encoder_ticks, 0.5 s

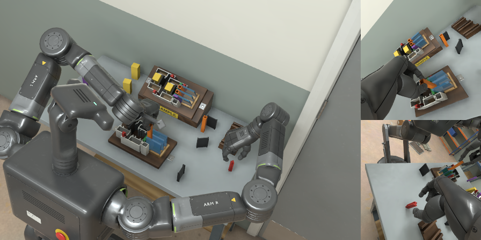R joints 106 54 -94 72 129 -106 -106, 479 -335 81, -1 0 -100, -64 77 0, 19, tips 15 23 124, 15 70 125, 6 44 75, -10 40 66, -21 39 60. L joints 126 10 -92 118 78 -94 109, 399 -45 148, 4 2 -100, -100 -4 -4, 2, tips 16 -35 124, 17 -58 125, 6 -46 62, -10 -42 56, -22 -42 51. Torso joints 185. Base. Camera -345 -509 1277, 57 27 -78, 50 -86 7
3259,2665,978,2867,3515,846,844,19,15,23,124,15,70,125,6,44,75,-10,40,66,-21,39,60,3486,2157,998,3385,2939,981,3292,2,16,-35,124,17,-58,125,6,-46,62,-10,-42,56,-22,-42,51,185,0,0,2048

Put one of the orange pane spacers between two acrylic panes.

3259,2665,978,2868,3515,846,844,18,15,23,124,15,70,125,6,44,75,-10,40,66,-21,39,60,3449,2149,961,3408,2888,994,3329,0,17,-45,121,18,-49,122,6,-45,63,-10,-42,56,-22,-42,51,185,0,0,2048
